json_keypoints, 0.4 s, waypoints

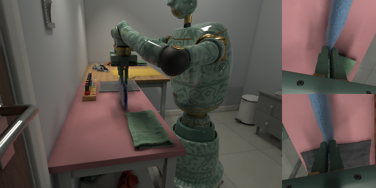R 487 -19 934, -1 1 -100, 100 -1 -1, 6. L 492 175 934, -1 0 -100, -100 0 1, 5. Base. Camera 582 927 1132, -21 -92 -32, -98 21 2
{"right": {"points": [487.5, -19.8, 1054.2, 473.7, -18.8, 934.3, 499.5, -19.1, 934.1]}, "left": {"points": [493.0, 174.4, 1053.8, 479.5, 174.7, 933.9, 505.0, 174.7, 933.8]}, "base": [0.0, 0.0, 0.000]}

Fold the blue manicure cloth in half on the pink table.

{"right": {"points": [468.2, -20.3, 1025.6, 454.0, -19.3, 905.7, 480.7, -19.6, 905.5]}, "left": {"points": [473.7, 174.7, 1026.1, 459.7, 175.2, 906.2, 486.0, 175.2, 906.0]}, "base": [0.0, 0.1, 0.000]}
